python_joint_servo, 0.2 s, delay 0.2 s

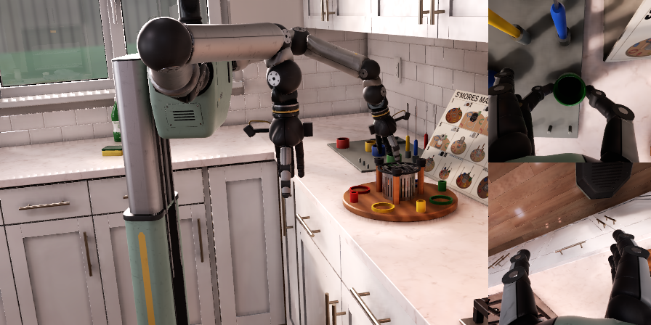R joints 157 74 -146 140 -85 17 59, 338 -357 193, 0 0 -100, 0 100 0, 126, tips 0 -75 145, 23 74 147, 0 74 147, -23 74 147. L joints 100 51 -121 85 -57 -5 -132, 636 404 46, 28 9 -96, 24 -97 -2, 45, tips 0 32 145, 23 -88 140, 0 -30 146, -23 -87 141. Torso joints 824. Base. Camera 455 -1612 573, -16 95 -26, 99 15 -7
right.servo_j([2.732, 1.292, -2.550, 2.447, -1.476, 0.288, 1.026])
right.gripper.move(0.126)
right.move_thumb(0.000, -0.075, 0.145)
right.move_index(0.023, 0.074, 0.147)
right.move_middle(0.000, 0.074, 0.147)
right.move_ring(-0.023, 0.074, 0.147)
left.servo_j([1.739, 0.885, -2.111, 1.479, -0.990, -0.094, -2.307])
left.gripper.move(0.045)
left.move_thumb(0.000, 0.032, 0.145)
left.move_index(0.023, -0.088, 0.140)
left.move_middle(0.000, -0.030, 0.146)
left.move_ring(-0.023, -0.087, 0.141)
torso.move(0.824)
base.move(0.000, 0.000, 0.000)

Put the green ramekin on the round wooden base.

left.servo_j([1.767, 0.731, -2.058, 1.470, -1.058, -0.060, -2.296])
left.gripper.move(0.030)
left.move_thumb(0.000, 0.015, 0.141)
left.move_index(0.023, -0.083, 0.143)
left.move_middle(0.000, -0.006, 0.139)
left.move_ring(-0.023, -0.089, 0.141)
